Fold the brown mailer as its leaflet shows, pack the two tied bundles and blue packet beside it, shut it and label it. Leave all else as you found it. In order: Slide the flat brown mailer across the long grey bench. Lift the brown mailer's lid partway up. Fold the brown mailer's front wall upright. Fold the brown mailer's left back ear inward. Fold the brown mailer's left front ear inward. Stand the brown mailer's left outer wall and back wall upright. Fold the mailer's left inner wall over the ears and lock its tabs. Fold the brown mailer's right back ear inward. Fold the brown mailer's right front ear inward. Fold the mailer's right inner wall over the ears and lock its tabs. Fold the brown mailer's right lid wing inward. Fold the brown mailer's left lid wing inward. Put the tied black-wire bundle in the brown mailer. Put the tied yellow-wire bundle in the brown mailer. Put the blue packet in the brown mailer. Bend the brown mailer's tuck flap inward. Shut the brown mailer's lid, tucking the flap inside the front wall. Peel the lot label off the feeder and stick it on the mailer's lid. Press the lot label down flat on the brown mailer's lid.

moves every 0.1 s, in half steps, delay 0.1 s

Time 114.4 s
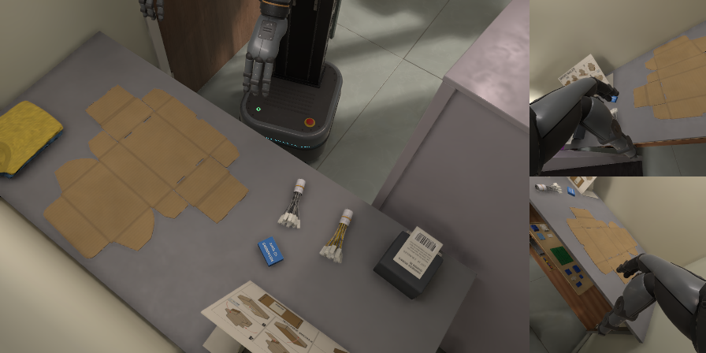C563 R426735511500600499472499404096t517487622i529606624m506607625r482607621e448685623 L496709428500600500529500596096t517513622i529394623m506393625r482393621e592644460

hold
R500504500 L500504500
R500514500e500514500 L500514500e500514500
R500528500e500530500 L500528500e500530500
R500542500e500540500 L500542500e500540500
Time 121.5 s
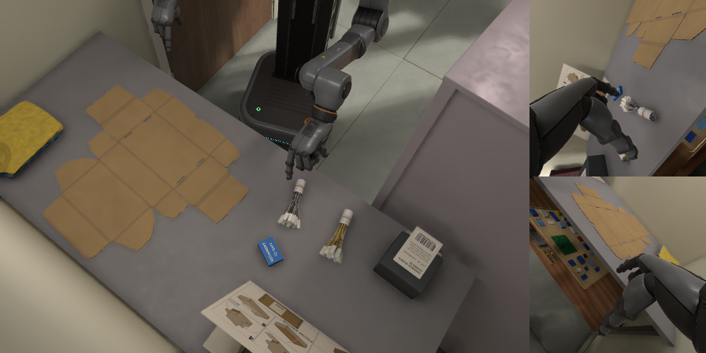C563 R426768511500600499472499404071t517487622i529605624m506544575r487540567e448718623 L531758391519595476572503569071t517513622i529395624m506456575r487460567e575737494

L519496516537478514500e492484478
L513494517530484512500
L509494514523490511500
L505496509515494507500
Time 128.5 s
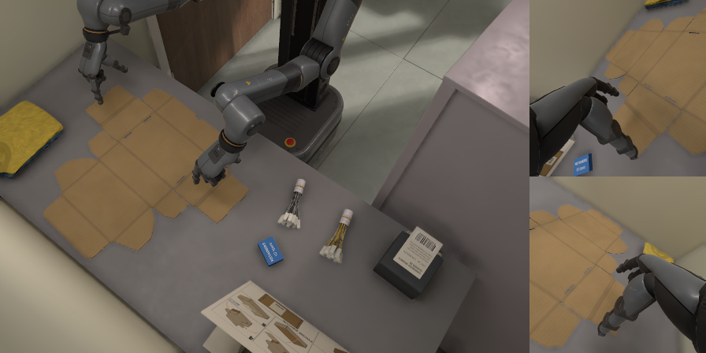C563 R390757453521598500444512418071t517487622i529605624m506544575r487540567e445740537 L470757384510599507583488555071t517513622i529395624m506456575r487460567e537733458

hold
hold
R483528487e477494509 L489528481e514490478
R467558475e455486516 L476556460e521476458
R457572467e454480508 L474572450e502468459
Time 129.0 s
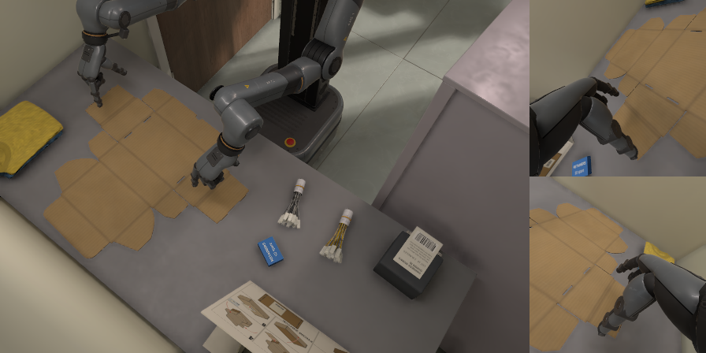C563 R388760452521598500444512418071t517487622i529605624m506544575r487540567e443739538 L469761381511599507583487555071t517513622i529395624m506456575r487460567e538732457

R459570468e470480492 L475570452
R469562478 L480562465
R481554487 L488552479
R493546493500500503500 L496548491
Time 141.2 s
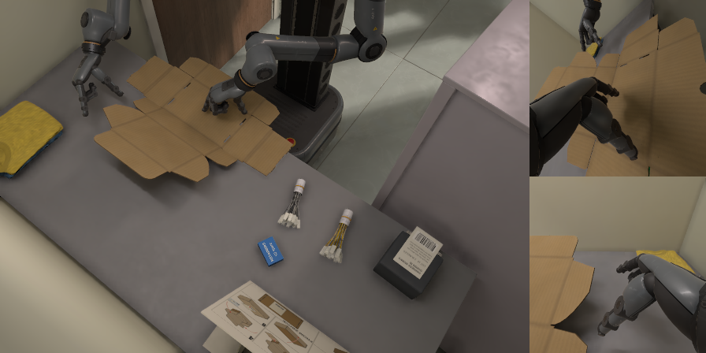C563 R382764442538574445428487432071t517487622i529605624m506544575r487540567e403704568 L470777446497599484600504505071t517513622i529395624m506456575r487460567e575748487

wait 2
R497498500501500502500
R491494491510504507500
R483488480521508515500
R481486474526510518500
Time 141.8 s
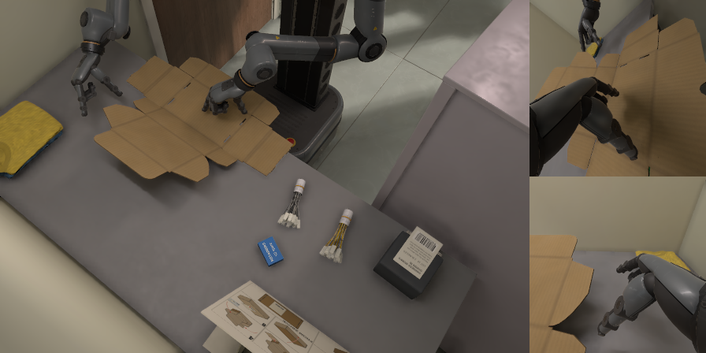C563 R381763442535577447427487433071t517487622i529605624m506544575r487540567e402702567 L470777446497599484600504505071t517513622i529395624m506456575r487460567e575748487

R481484474528510522500
R482486476528510522500
R482486478524508520500
R488492487517506513500
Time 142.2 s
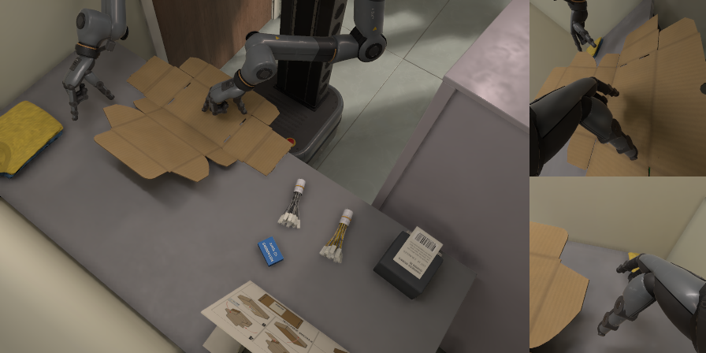C563 R377761437520590461424489436071t517487622i529605624m506544575r487540567e399694557 L470777446497599484600504505071t517513622i529395624m506456575r487460567e575748487

hold
hold
hold
hold
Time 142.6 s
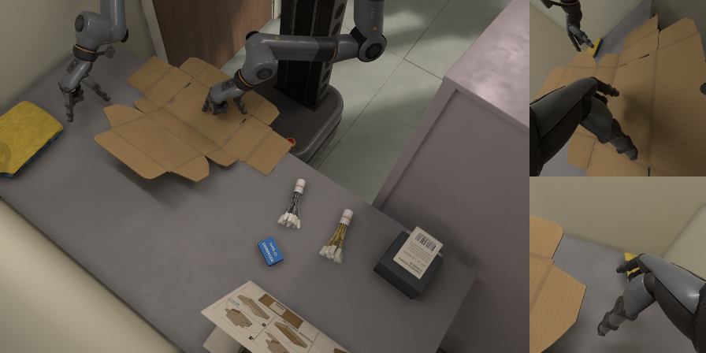C563 R376760436514593467423490437071t517487622i529605624m506544575r487540567e399692553 L470777446497599484600504505071t517513622i529395624m506456575r487460567e575748487

hold
R501498502
hold
hold
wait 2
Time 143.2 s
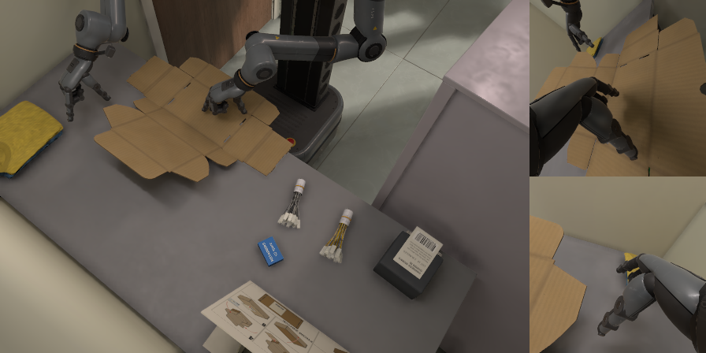C563 R376760436514593467423490437071t517487622i529605624m506544575r487540567e399692553 L470777446497599484600504505071t517513622i529395624m506456575r487460567e575748487

R502500499e505520506
Re511542512
Re515554511
R500500500e519556509
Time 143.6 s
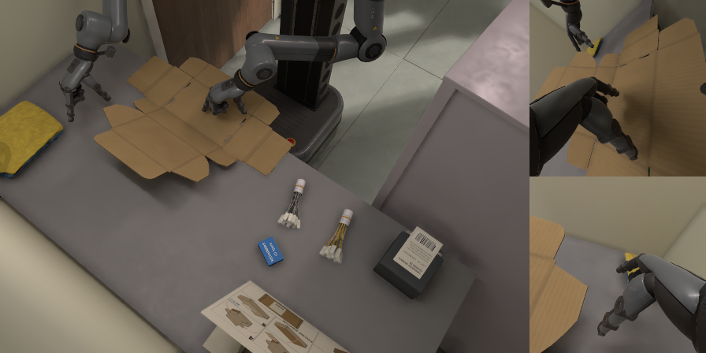C563 R376760436514593467423490437071t517487622i529605624m506544575r487540567e400696555 L470777446497599484600504505071t517513622i529395624m506456575r487460567e575748487

Re523558508
R502500499e526560506
Re530560501
R502500499e535560497
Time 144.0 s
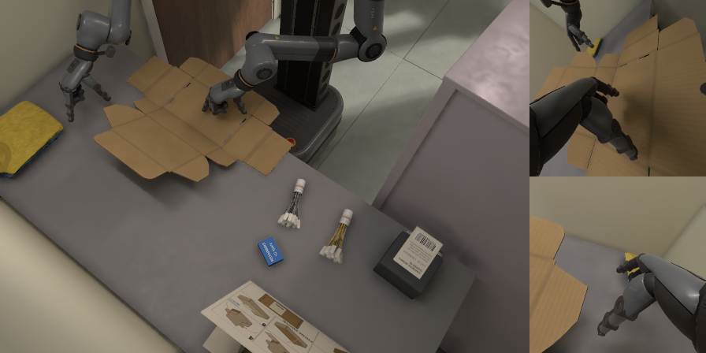C563 R376760436515593467423490437071t517487622i529605624m506544575r487540567e406711556 L470777446497599484600504505071t517513622i529395624m506456575r487460567e575748487

Re539558492
R502500499e543558488
Re547556483
Re537540486
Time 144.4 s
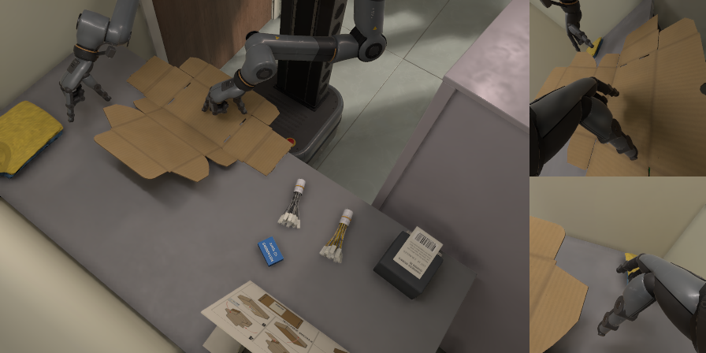C563 R376760436515593467423490437071t517487622i529605624m506544575r487540567e413721555 L470777446497599484600504505071t517513622i529395624m506456575r487460567e575748487

hold
hold
hold
R528500532494500502500 L511500485510494500500
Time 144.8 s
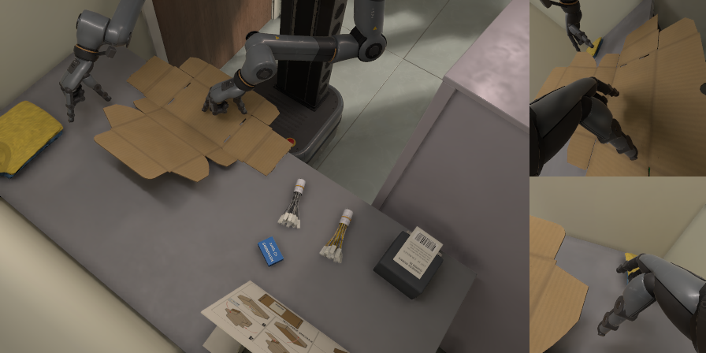C563 R376760436515593467423490437071t517487622i529605624m506544575r487540567e417726553 L470777446497599484600504505071t517513622i529395624m506456575r487460567e575748487

R557500562490502503500 L522500469520486500500
R572502579488502504500 L529498465526484501500
R574498575486502505500 L529498465526484501500
R577500565489500505500 L526502461526484501500
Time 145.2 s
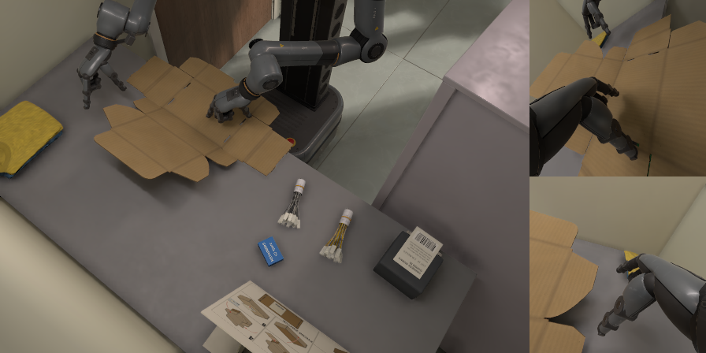C563 R389760450511591459423482439071t517487622i529605624m506544575r487540567e425733572 L475777439497600501599503516071t517513622i529395624m506456575r487460567e575747485

R584500551490500507500 L526502461524484500500
R595500535494500512500 L529502462524484500500
R601496523498498514500 L527504466523486501500
R606496517498498514500e556522526 L516516478514490502500
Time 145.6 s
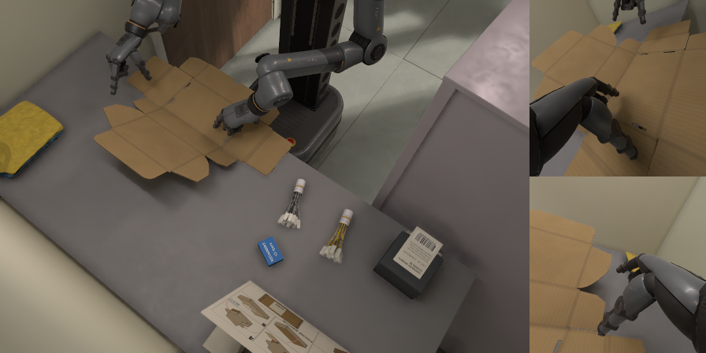C563 R404760458504589455424474441071t517487622i529605624m506544575r487540567e435738582 L480778433496599516596500527071t517513622i529395624m506456575r487460567e575747483

R604496514496498515500 L506528491
R602498515496498515500 L500536500
R602498518496498515500 L498532501499500498500
R603502519489492515500e559506537 L501524502
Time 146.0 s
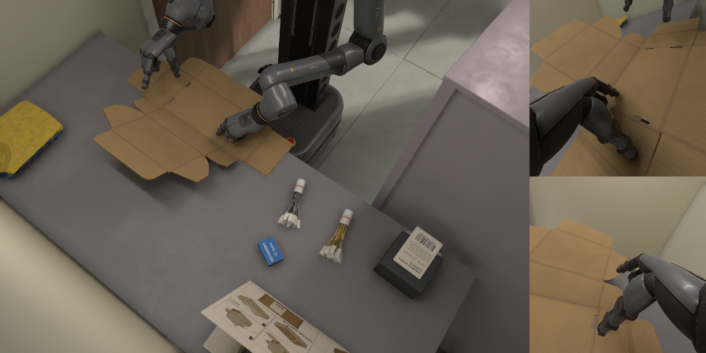C563 R426759462494588453428464441071t517487622i529605624m506544575r487540567e448743587 L481782431494598520596500530073t517515621i529395624m506456575r487460567e575747483

R601504516483486514500e552496549 Lt500497501
R599508517482482513500
R599508517481482514500 Lt500496501
R599510517481482514500 Li500499500
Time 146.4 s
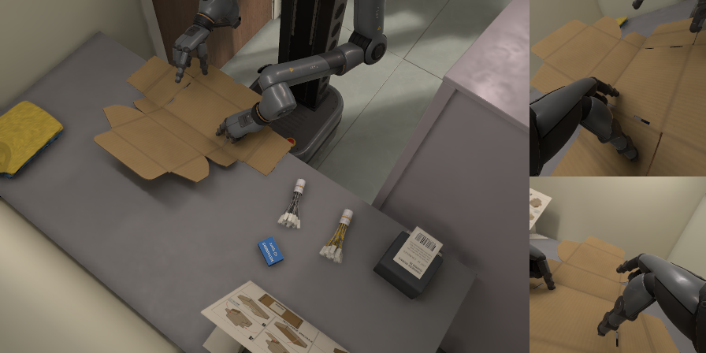C563 R447759466489581443438449440071t517487622i529605624m506544575r487540567e461742596 L481783431494598520596500529073t517515621i529395624m506456575r487460567e574747483

R593510517482482513500e533484538 Lt499495502
R559508509490488507500e508490521
R518506502497494502500e499496508 Lt499495502
hold
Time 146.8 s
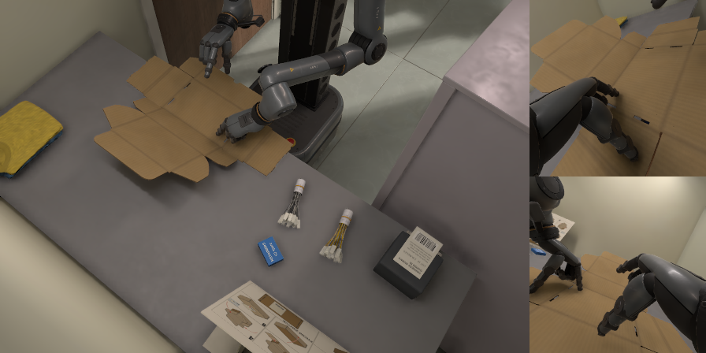C563 R463760469488574434449438440071t517487622i529605624m506544575r487540567e469740603 L481782431495598520596499529073t517515621i529395624m506456575r487460567e574747483

Lt499494502
Lt499493502
hold
R496502495 Lt499492502
R494502495
hold
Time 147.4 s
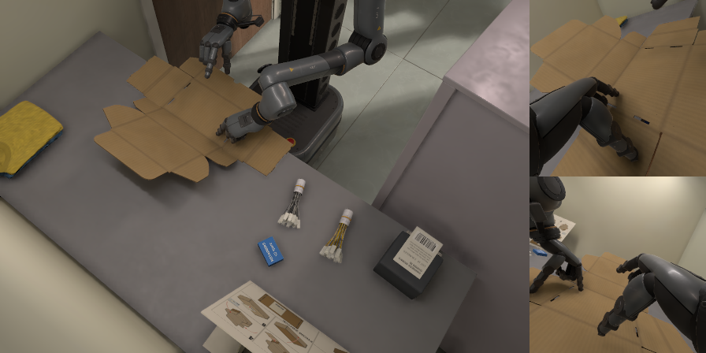C563 R463761469489574433449438440071t517487622i529605624m506544575r487540567e469740603 L481782431495598520596499530073t517515621i529395624m506456575r487460567e574747483

R496502495 Lt500491503
hold
Lt500490503
R508504501497500502500e490498503
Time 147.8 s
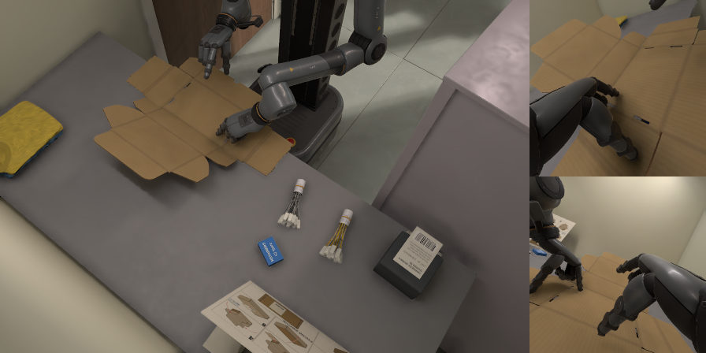C563 R462761468489574433449438440071t517487622i529605624m506544575r487540567e469740603 L482782431495598520596499530073t517515621i529395624m506456575r487460567e574747483

R541514515488502511500e465494506
R572524527477502519500e458494503 Lt499490503
R581528530471500521500 Lt499489503
R573538526472498520500
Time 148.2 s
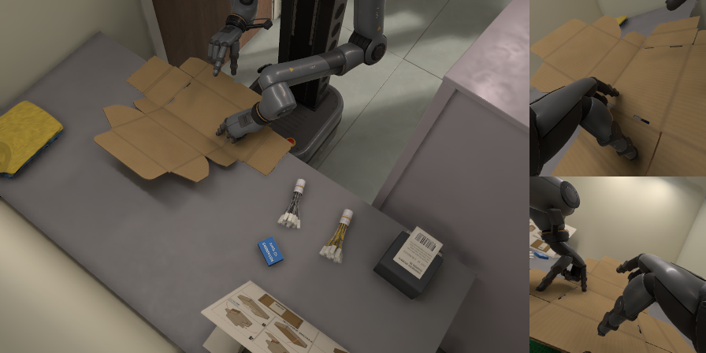C563 R472763472481564425455427449071t517487622i529605624m506544575r487540567e462739603 L482782431495598520596499529073t517514621i529395624m506456575r487460567e574747483

R548564515478498518500
R518576497485498513500 Lt500489503
R486550471492498506500
R470510455502500499500
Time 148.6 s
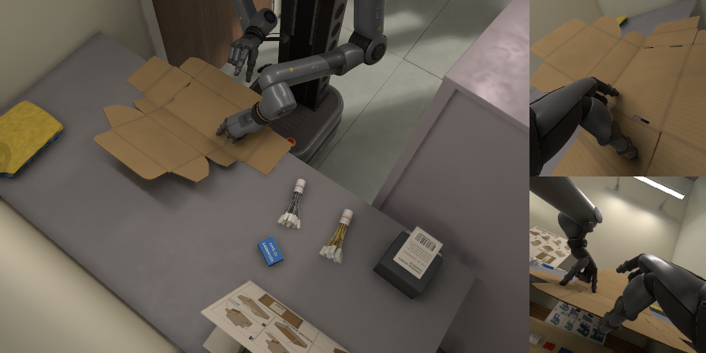C563 R480775474474549417465415460071t517487622i529605624m506544575r487540567e459743595 L482782431495598520596499530073t517514621i529394624m506456575r487460567e574747483

R471468459511500492500 Lt500488503
R476444470518500484500e526494526
R471444469525502480500e546496526
R464454460528502477500t500505502e563502509 Li500501500
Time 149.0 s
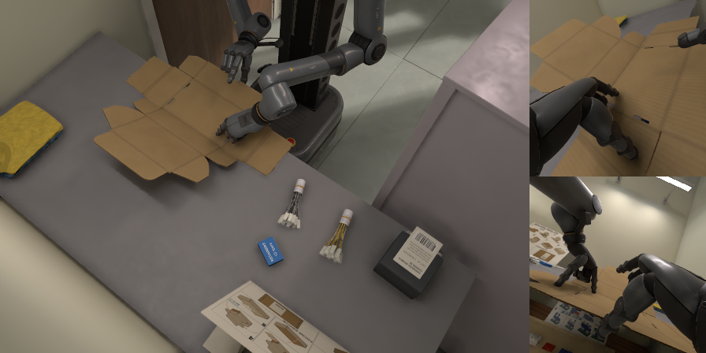C563 R475770468478556420460420455075t517483620i529605624m506544575r487540567e460743596 L482782431495598520595499530072t517514622i529394623m506456575r487460567e574747483

R462464454527500476500t500507503 Lt499488503
R459472453527502476500t500509503
R457484454525502477500t500510504e553518454
R457498454526502478500t500510503e489522441 Lt498489503i500502500
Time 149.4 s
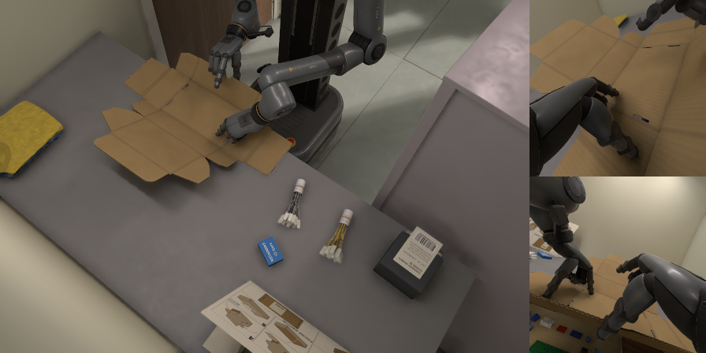C563 R468762460489574434447439441076t517482620i529605624m506544575r487540567e476744595 L482782431495598520595498530072t518513622i529394623m506456575r487460567e574747483

R458508456528502477500t499509503e448524431
R464518460530502476500t498509503e451518432 Lt497489503i500503501
R477522472528504475500e471512442
R489522485526508474500e474508454
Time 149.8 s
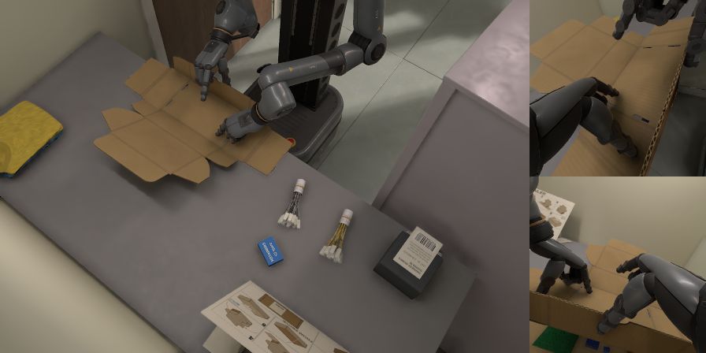C563 R462763453504586449438462431069t519489623i529605624m506544575r487540567e471748582 L481782431495598520595499530071t518513622i529394623m506456575r487460567e574747483

R494522492523512474500t498504501e470506462 Lt497489503
R495524494523512474500t499502501e466502463
R496524495524510472500e469500463
R498524497526508474500t500501500e476500463
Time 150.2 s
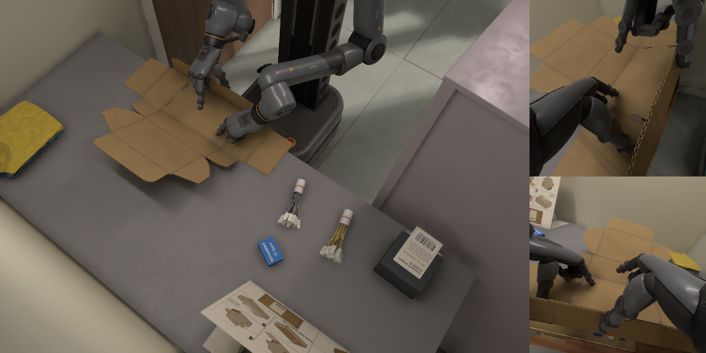C563 R462766451520591463429488431068t516490623i529605624m506544575r487540567e465749573 L481782431495598520595499530071t517512622i529394624m506456575r487460567e574747483

R499524498528506475500e473498463 Li500502500
R497524500528506474500t501501501e465496461 Lt497490503i500502500
R497524500528504474500t502502501e459494463
R497522500530504476500e466492463 Li500501500
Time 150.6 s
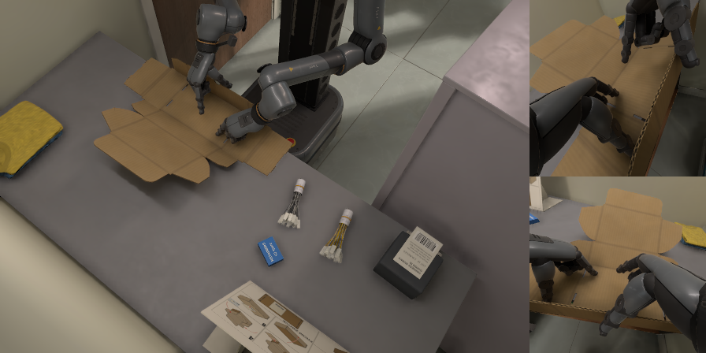C563 R463769452538590479427515434070t515488622i529605624m506544575r487540567e459749565 L481782431495598520595499531071t517512622i529395624m506456575r487460567e574747483

R497520502530506476500t503502500e477492462
R500518503530506476500e476492463 Li500500499
R500518503530506476500e473490463
R497516502528506480500t502501501e484492467 Lt496490502i500499499
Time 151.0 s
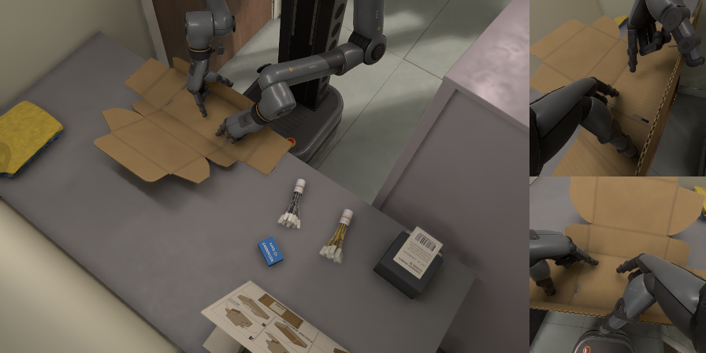C563 R464772453554584495431541441070t517488622i529605624m506544575r487540567e453747558 L481782431495598520595499531071t517513622i529395624m506456575r487460567e574747483

R496520501517504490500 Li500499499
R497522500508502497500 L502516503
R497520500 L502494503i500498499
L505476494504502502500i500498499
